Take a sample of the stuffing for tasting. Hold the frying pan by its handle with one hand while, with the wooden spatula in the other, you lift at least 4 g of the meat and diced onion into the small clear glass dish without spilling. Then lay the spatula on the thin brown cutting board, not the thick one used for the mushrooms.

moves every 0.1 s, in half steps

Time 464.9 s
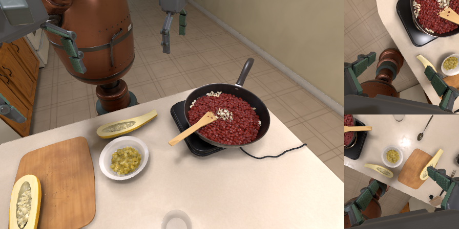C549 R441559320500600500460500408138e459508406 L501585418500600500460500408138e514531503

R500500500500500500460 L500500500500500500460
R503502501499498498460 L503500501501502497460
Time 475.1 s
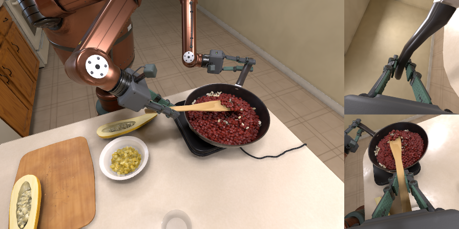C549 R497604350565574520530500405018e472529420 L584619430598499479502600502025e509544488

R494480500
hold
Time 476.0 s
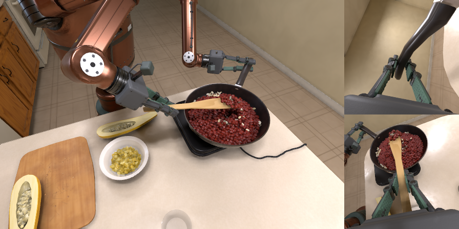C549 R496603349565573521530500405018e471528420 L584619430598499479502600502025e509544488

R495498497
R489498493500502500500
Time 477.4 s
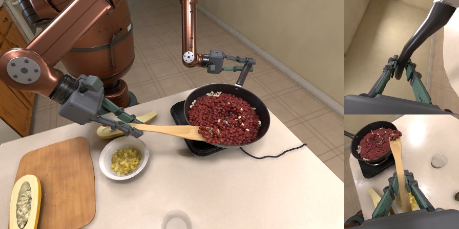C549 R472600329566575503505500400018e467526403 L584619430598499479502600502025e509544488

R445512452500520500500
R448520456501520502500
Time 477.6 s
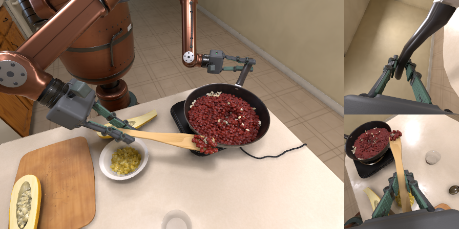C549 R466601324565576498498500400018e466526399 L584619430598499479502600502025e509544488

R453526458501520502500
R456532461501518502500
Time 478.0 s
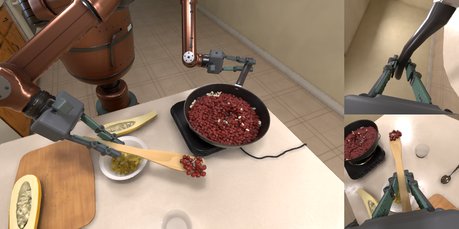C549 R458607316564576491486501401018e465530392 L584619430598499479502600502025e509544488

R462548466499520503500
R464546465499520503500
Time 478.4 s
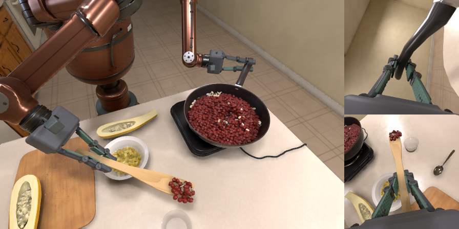C549 R451615310561578483473500404018e464535387 L584619430598499479502600502025e509544488

R471542467501518502500
R474538471501516502500
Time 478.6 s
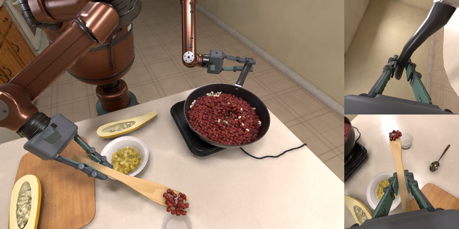C549 R448620307559578480468500405018e463538385 L584619430598499479502600502025e509544488

R480530475498514501500
R483526480499510503500
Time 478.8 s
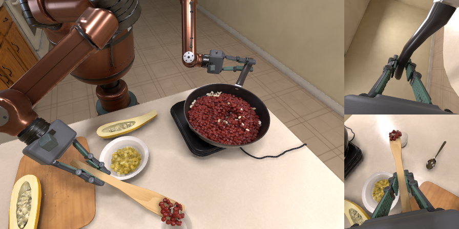C549 R447623304558579478464500407018e463540383 L584619430598499479502600502025e509544488

R488518487500508500500
R493510492
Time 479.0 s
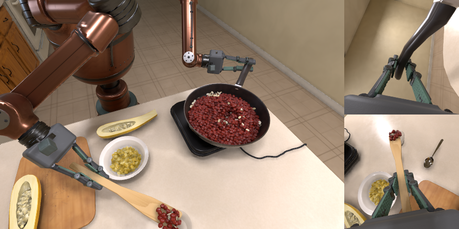C549 R445625303557579476461500408018e463541382 L584619430598499479502600502025e509544488

R497504497500502500500
hold
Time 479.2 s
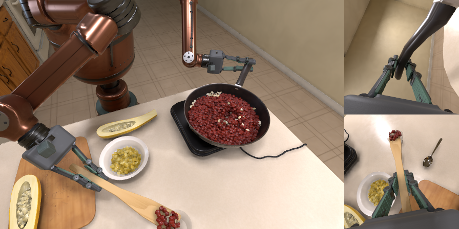C549 R445625302557579476460500408018e462542381 L584619430598499479502600502025e509544488

hold
hold
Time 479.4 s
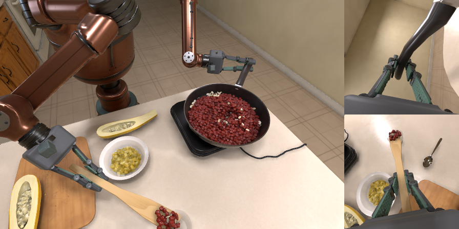C549 R445625302556579476460500408018e463542382 L584619430598499479502600502025e509544488

R500494500501500502500
R504486499501500508500
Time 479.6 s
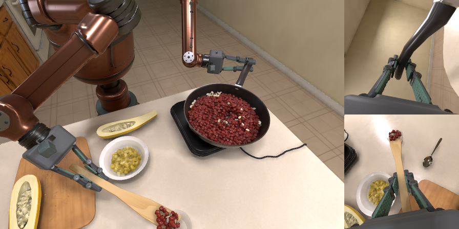C549 R445625302556579476460500408018e463542382 L584619430598499479502600502025e509544488

R511472494504498518500
R521460493506498525500
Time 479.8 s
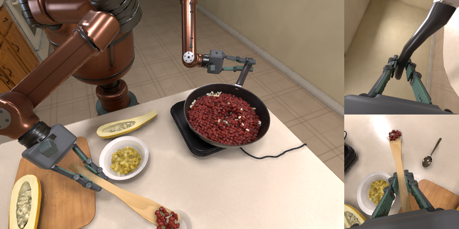C549 R446624302552582477461499408018e464541384 L584619430598499479502600502025e509544488

R528448489508498531500
R536444487509498535500
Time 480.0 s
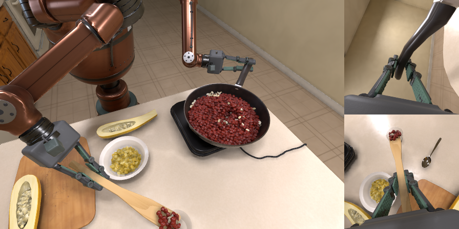C549 R448619301544587479462498408018e465539388 L584619430598499479502600502025e509544488

R539440485510498537500
R543442482511498536500
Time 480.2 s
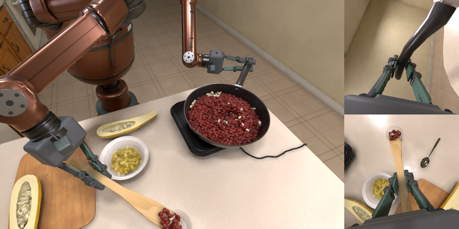C549 R451615300537591482462497407018e466537391 L584619430598499479502600502025e509544488

R543442482511498534500
R544444480512500532500
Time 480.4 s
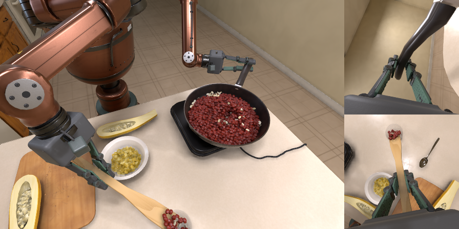C549 R456609298523596486464495407018e467536392 L584619430598499479502600502025e509544488

R545444482513500529500
R544446480513502529500
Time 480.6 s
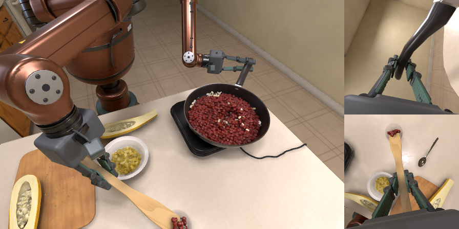C549 R460604296513599490464496407018e466536391 L584619430598499479502600502025e509544488

R540450481512502525500
R535456485512502524500
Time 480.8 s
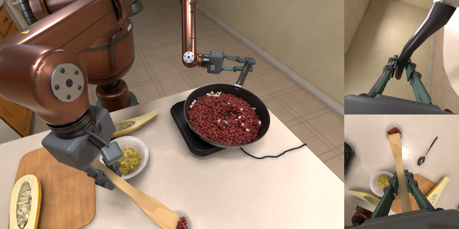C549 R463600295506600494464496407018e464536388 L584619430598499479502600502025e509544488

R526468490509502516500
R518478492507502510500
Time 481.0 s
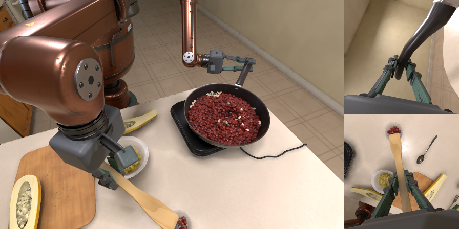C549 R466596293497600498463497407018e462536384 L584619430598499479502600502025e509544488

hold
R504494499
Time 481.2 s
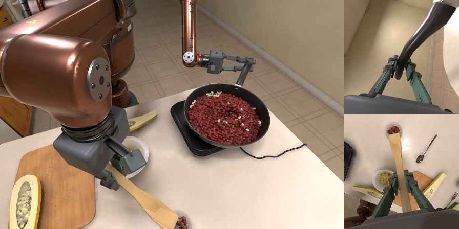C549 R467595293495600500463498407018e461537382 L584619430598499479502600502025e509544488

hold
hold
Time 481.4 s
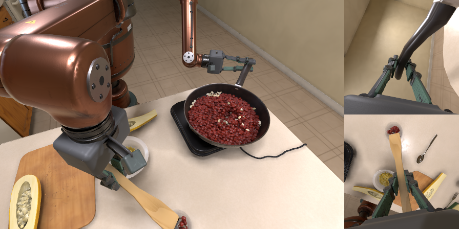C549 R468595292495600500463498407018e461536382 L584619430598499479502600502025e509544488

R501498502500500500500
hold
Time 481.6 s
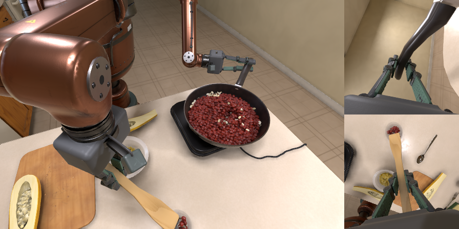C549 R468595293495600500463498407018e461536382 L584619430598499479502600502025e509544488

R498500501501500502500
R498496501 L500500500498500501540
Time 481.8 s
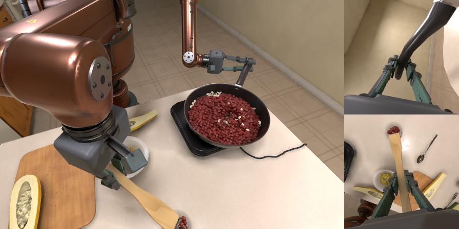C549 R468595293495600500463498407018e461536382 L584619430598499479502600502025e509544488

R496490501500502500500 L500500500498500501540
R494476506499504498500 L501500502499500503540
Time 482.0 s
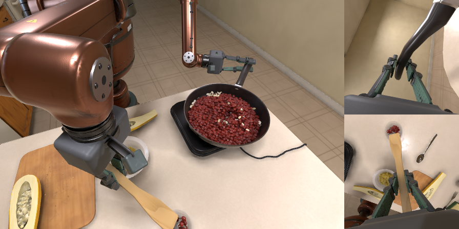C549 R468595293494600500463498407018e461536381 L584619429598499479502600502028e509545488

R487460512497506497500 L499498503499500503540
R474450519497510497500 L499498503500500500537
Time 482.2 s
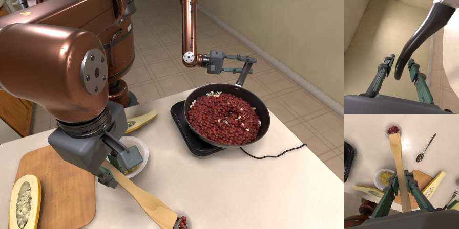C549 R467592293495600500461498408018e461535382 L584619429598499479501600501048e509544488

R457452528496516495500
R436466535496522493500e512468544 L497500503500500500500
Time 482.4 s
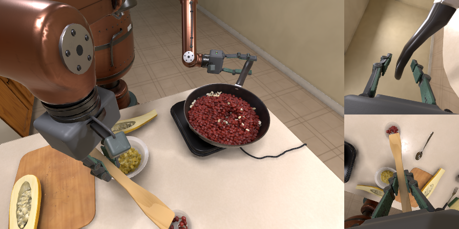C549 R463587295497600498457497410018e462532385 L584619429598499479501600501066e509544488

R415492544493528492500e519476553 L485500505
R400510548491532492500e519482555 L469498508
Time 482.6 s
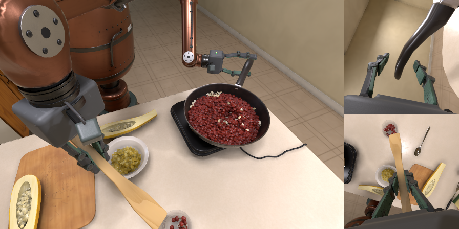C549 R459585298499600497452497412018e463529390 L584619430598499479501600501077e509544488

R391522553491536492500e520494548 L447498512
R389526552493536492500e515496539 L433500515
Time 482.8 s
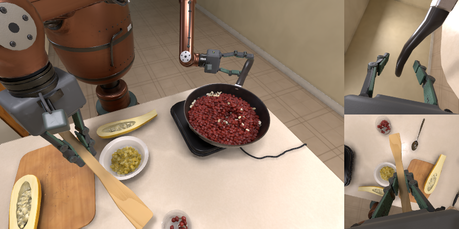C549 R447587303502600493441496420018e465528395 L580619431598500479501600501077e508543488

R390530551493536490500 L429500514
R390534550493538490500 L435500514
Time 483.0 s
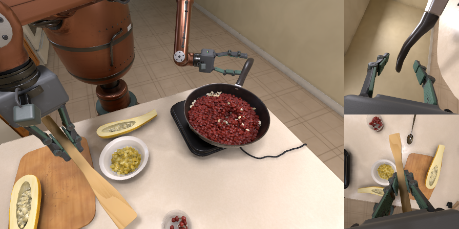C549 R437590308505599491432496427018e466528398 L573619432598500479501600501077e507541487

R390536550491538490500 L451500511
R392538549491538490500 L467500508
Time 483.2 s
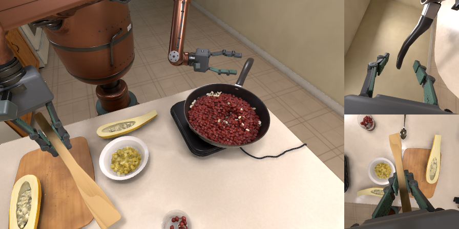C549 R430592311507599488425497433018e467528399 L569619433598500479501600501077e506540486

R396542548491538490500
R403546545491536490500
